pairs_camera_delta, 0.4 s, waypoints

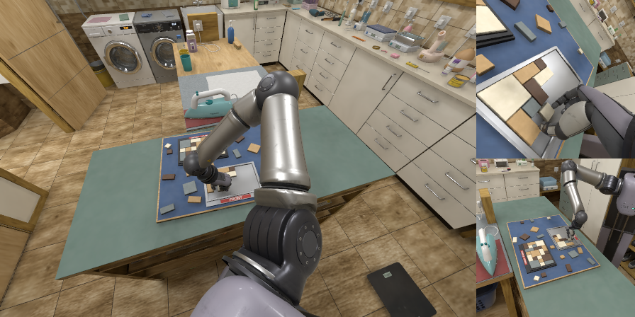R -71 115 663, -20 63 75, 96 -4 29, 19, tips 12 17 104, 12 61 105, 6 37 59, -8 33 53. Base. Head -57 52. Camera 634, 0 -61 -79

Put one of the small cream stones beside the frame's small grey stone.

position x=-20 y=+0 z=+0 rotation rx=+0.0 ry=-0.3 rz=+0.2 grip=-1 thumb thumb_x=+0 thumb_y=+0 thumb_z=+0 index index_x=+0 index_y=-1 index_z=+0 middle middle_x=+0 middle_y=+0 middle_z=+4 ring ring_x=+0 ring_y=+0 ring_z=+2 | base forward=+0 left=+0 turn_left=+0.0
